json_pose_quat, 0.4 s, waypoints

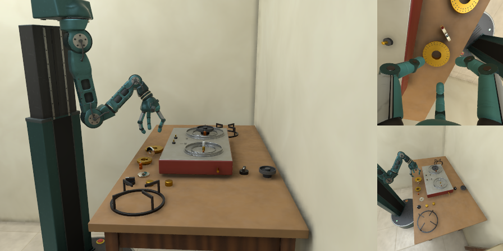R 286 229 120, 0 1 -100, -97 -23 0, 70, tips 0 -43 152, 37 21 152, -37 22 152. Base. Camera 1165 -1065 527, -45 86 -24, 89 46 -1
{"arm": {"position": [0.286, 0.229, 0.120], "rotation": [0.002, -0.784, 0.621, 0.003], "gripper": 0.070, "thumb": [0.000, -0.043, 0.152], "index": [0.037, 0.021, 0.152], "middle": [-0.037, 0.022, 0.152]}, "base": [0.000, 0.000, 0.000]}

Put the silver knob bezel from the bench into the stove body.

{"arm": {"position": [0.309, 0.182, 0.082], "rotation": [-0.001, -0.613, 0.790, -0.002], "thumb": [0.000, -0.044, 0.152], "index": [0.037, 0.022, 0.152], "middle": [-0.038, 0.022, 0.152]}}
